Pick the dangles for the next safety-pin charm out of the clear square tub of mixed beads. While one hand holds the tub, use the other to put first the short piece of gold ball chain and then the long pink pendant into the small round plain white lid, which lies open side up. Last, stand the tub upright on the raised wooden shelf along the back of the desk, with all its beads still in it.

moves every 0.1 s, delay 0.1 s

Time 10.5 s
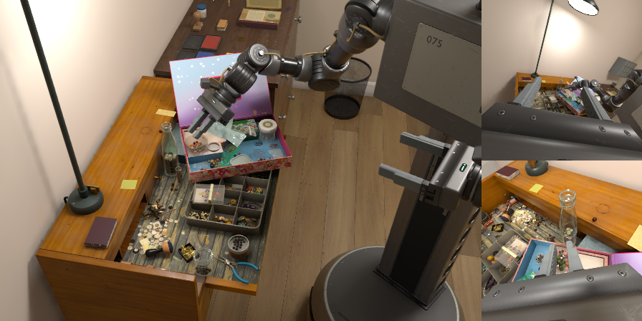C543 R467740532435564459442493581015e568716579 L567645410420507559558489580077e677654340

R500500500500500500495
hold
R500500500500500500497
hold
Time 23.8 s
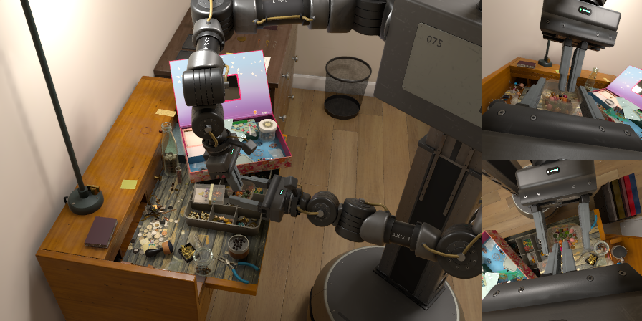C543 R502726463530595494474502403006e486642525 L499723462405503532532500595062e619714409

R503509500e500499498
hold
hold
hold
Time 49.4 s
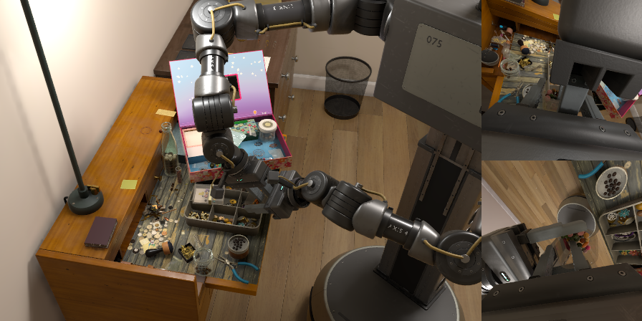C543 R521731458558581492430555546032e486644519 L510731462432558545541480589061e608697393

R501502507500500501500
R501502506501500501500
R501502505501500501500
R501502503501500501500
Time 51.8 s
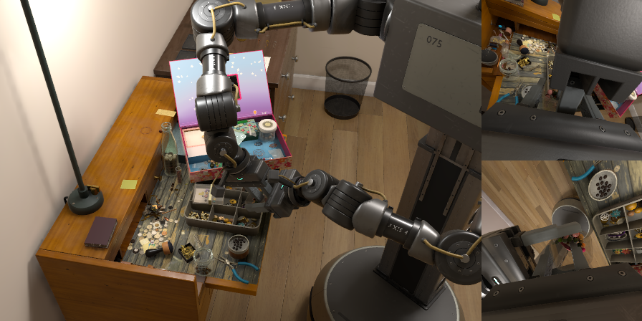C543 R520731459553584494427550546032e486643520 L510730463432558545541479589061e607697393

R502499504499501497500
R501499503499500497500
hold
hold
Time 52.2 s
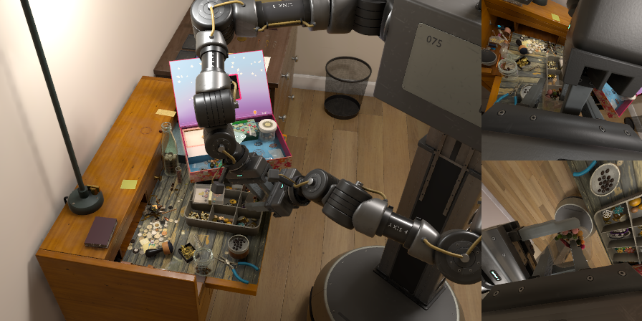C543 R521731461557582491429554546032e486643522 L510730463432558545541479589061e607697393

hold
R503499502
R504499502501500501500
R503499501
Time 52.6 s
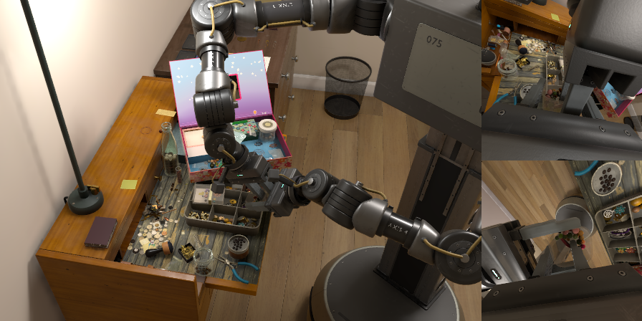C543 R521731461556582491429553545033e486643523 L510730463433558546542479588060e607697393

R503499499
R501500496501500500500
R499502494
R497502493 L499500499
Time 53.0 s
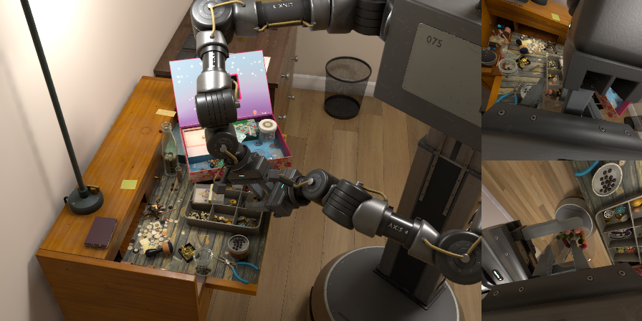C543 R522731460555583492428552546032e486643521 L510730462432558545541480589061e607697392

R496502493
R495502493
R495501494
R495499497
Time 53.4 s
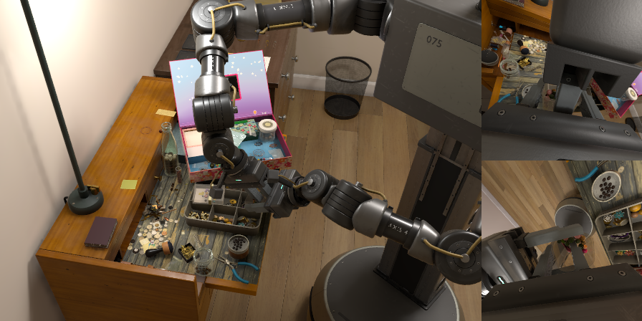C543 R520731457556582493429553546032e486644518 L510730462432558544541480589061e607697392

R494497498
R496496500
R497494501
R498492502499500500500
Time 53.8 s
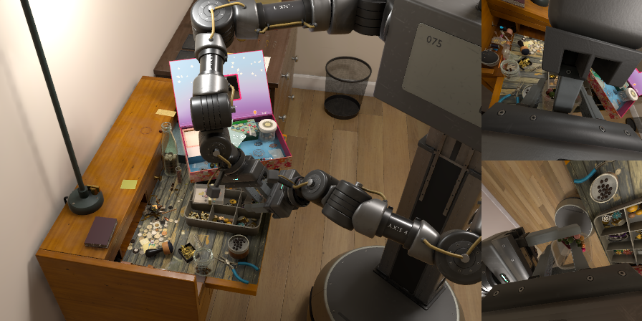C543 R518729457556583493429553546032e486642518 L510730462432558545541480589061e607697393

R499491503499500499500
R499493503e499492504
R499496501e500494501
R500498500
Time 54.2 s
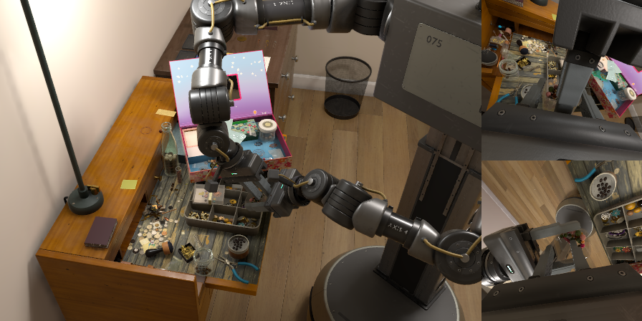C543 R518727458557582492429554546032e486640520 L510730462432558545541480589061e607697393

hold
hold
hold
R503500500499497501500 L500499500501500502500
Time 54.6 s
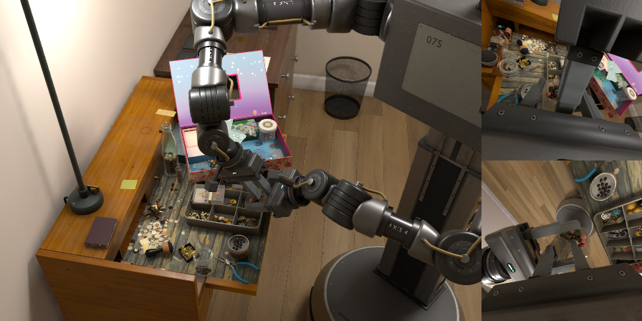C543 R518726458557582492429554546032e486640520 L510730462432558545541480589061e607697392

R505500501498494503500 L500499500503500505500
R506500501497492505500 L500499501504500506500
R506501501497490506500 L501498500505500507500
R506503502497489505500 L500498500504500506500
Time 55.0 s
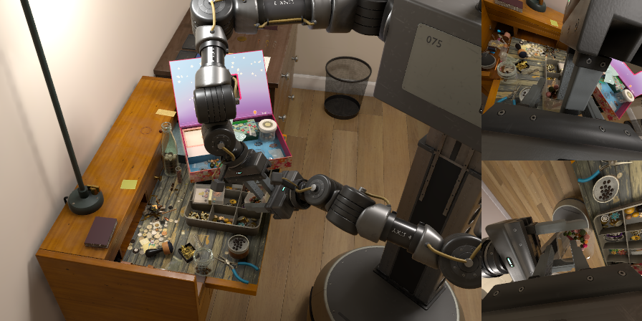C543 R520727459552585495421550535032e486638519 L510730462428550548543478588061e611701392

R505504502496490503500 L500499500502500504500
R504505502497492501500
R503505501498495500500
R503504500498498500500
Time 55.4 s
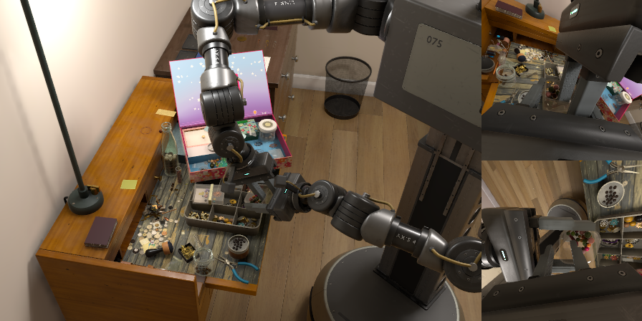C543 R522729459550587497416549524032e486638517 L510729463426547549544478587061e613702392

R503503500 L501499500501500500500
hold
hold
hold
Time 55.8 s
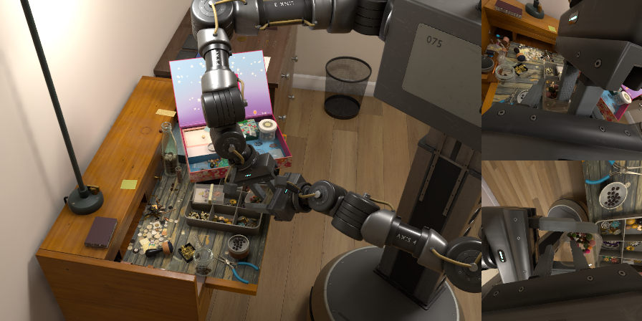C543 R522729459550587496416550522032e486639517 L510730463426547549544478587061e613702392

R502500500501501500500
R504500500503504500500
R505499499505508500500
R504499499507512499500
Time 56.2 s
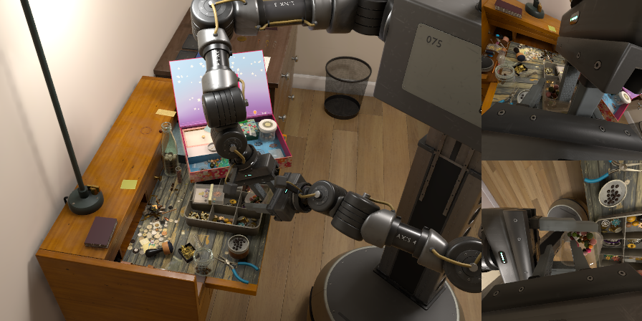C543 R523729459549587497417548529033e486639517 L510730463426547549544477587061e613702392

R503499498508515499500
R503500498509516499500
R502501497509516499500
R501501498508514499500
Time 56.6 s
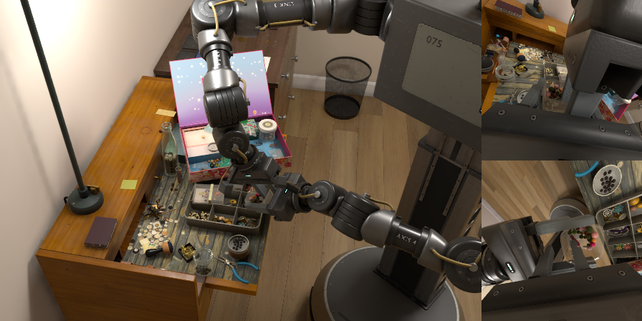C543 R524729458549587496427544553033e486641517 L510730463426547549544477587061e613702392

R501501498505509499500
R501501499502504500500
R501501500501502500500
hold
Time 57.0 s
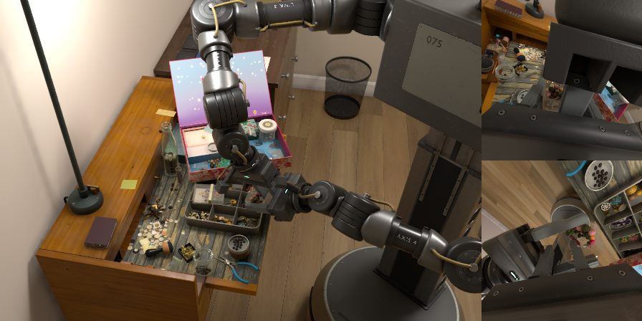C543 R523729458549587496432541561033e486641517 L510729463426546549544477587061e613702392

hold
R500499500499499498500
R498497501497498498500
R497498502494493498500 L499500500
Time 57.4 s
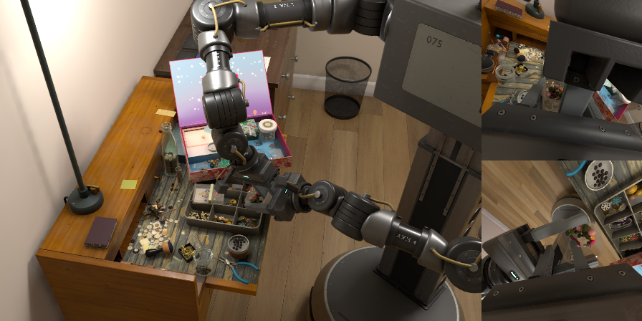C543 R523728458550586495432543559032e486641518 L510729462426546549544477587061e613702392

R497499503492487498500
R498500504491486499500
R499501503492487499500
R500503502495492499500
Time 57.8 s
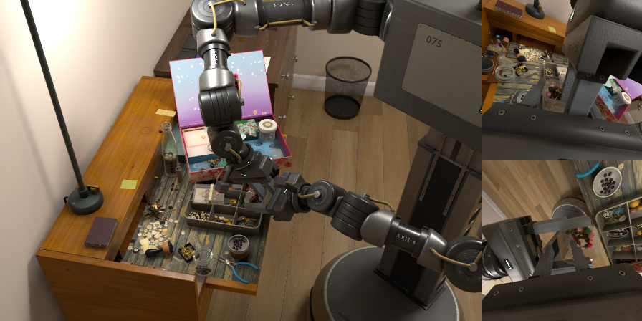C543 R522728459553585495424550542032e486641519 L510729463426546549544477587061e613702392

R502504501499498500500
R503502499503505500500e500499498
R503500497506510500500
R502500495508513500500
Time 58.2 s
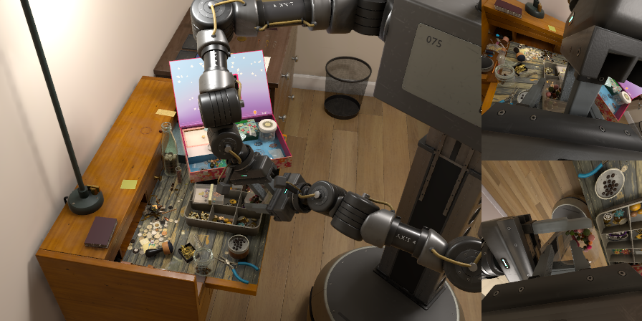C543 R523729459553585495425549545032e486641518 L510730463426547549544477587061e613702392

R502501495509516499500
R501501495509517499500
R501501496509517499500
R501501496509517499500
